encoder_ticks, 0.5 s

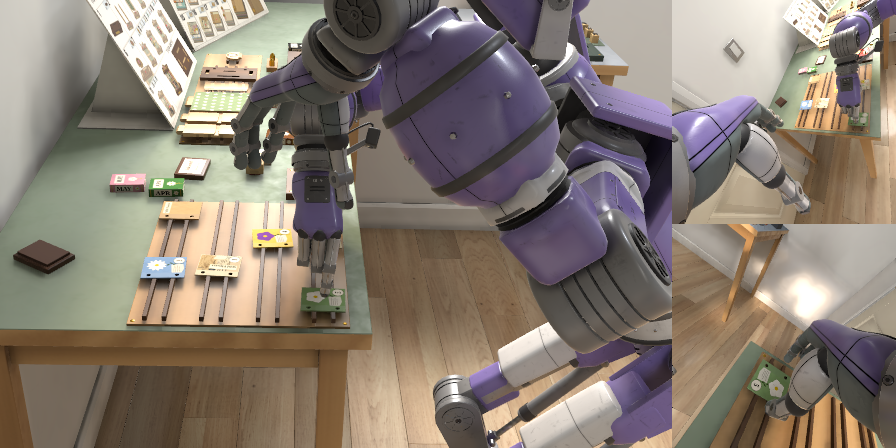R joints 102 24 -71 117 78 -70 -4, 387 90 50, -1 1 -100, -2 100 1, 41, tips 15 9 124, 15 85 125, 6 44 74, -10 40 66. L joints 139 77 -58 97 116 -100 -15, 421 340 322, 0 -1 -100, -67 75 0, 96, tips 15 12 123, 21 -106 124, 4 -106 125, -13 -107 122. Torso joints 307. Base. Camera 417 1060 676, -4 -87 -49, -100 2 4
3206,2316,1243,3377,2937,1253,2007,41,15,9,124,15,85,125,6,44,74,-10,40,66,3631,2925,1389,3153,3366,908,1877,96,15,12,123,21,-106,124,4,-106,125,-13,-107,122,307,0,0,2048

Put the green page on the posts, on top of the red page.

3194,2308,1233,3369,2916,1263,2006,40,15,9,124,15,84,126,6,44,74,-10,40,65,3630,2925,1389,3153,3366,908,1876,96,15,12,123,21,-106,124,4,-106,125,-13,-107,122,307,0,0,2048
